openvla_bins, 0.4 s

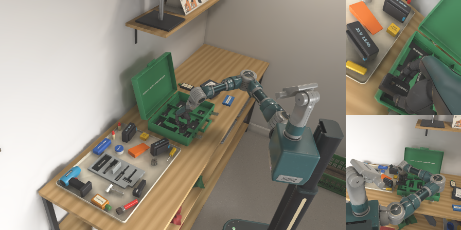R 64 60 1782, 14 87 47, -87 -12 49, 28, tips 15 25 124, 23 68 125, 7 68 125, -10 42 56, -22 42 51. Base. Camera 1284, 7 -78 -62

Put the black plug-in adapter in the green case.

140 123 153 125 131 124 35 128 128 128 128 128 128 128 128 128 128 128 128 128 128 128 128 128 128
